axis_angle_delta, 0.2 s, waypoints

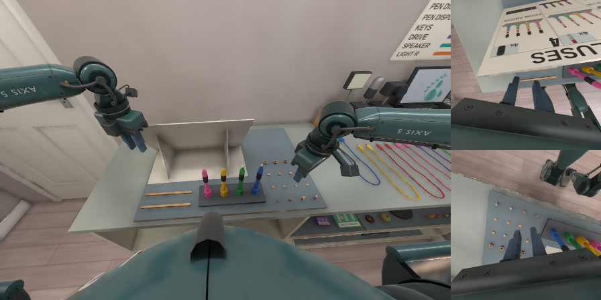R 362 -262 164, 1 0 -100, -50 87 0, 20. L 462 238 233, 1 1 -100, -36 -93 -1, 28. Base. Head -4 46. Camera 110 -6 556, 70 -5 -71, -8 -100 0

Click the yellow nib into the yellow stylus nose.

right position: -0.6 -3.4 -3.8; rotation: -0.07 0.27 -0.96 0.3
left position: 0.0 0.0 0.0; rotation: -0.52 0.12 -0.85 0.7
base: 0.0 0.0 0.0
head: 0.1 0.0
